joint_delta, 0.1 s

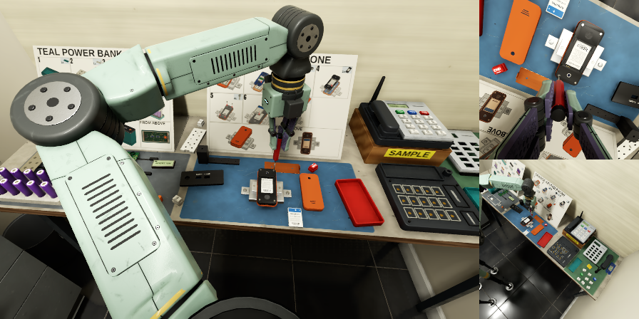R joints -50 110 77 106 67 96 -83, 676 -61 945, 1 0 -100, -39 92 0, 12. Torso joints 587. Base. Head 4 45. Camera 237 5 1319, 70 5 -71, 6 -100 0

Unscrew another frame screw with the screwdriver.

R502503498494493506503488 B500500500 E499500
